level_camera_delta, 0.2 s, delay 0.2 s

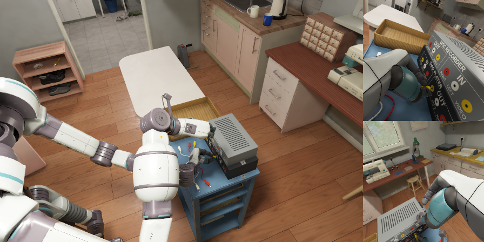R 45 710 652, 28 74 61, 91 0 -42, 12, tips 21 35 153, 23 81 155, 9 54 93. L 86 1055 753, 76 58 28, 37 -3 -93, 0, tips 23 -46 153, 24 -72 156, 9 -56 78. Base. Camera 1113, -5 71 70, 100 7 0

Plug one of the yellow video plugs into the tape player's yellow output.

R501501501500500500501t500500500i499500500m499500499 L504501502500499500500t503483494i503520492m500500501 B500500500
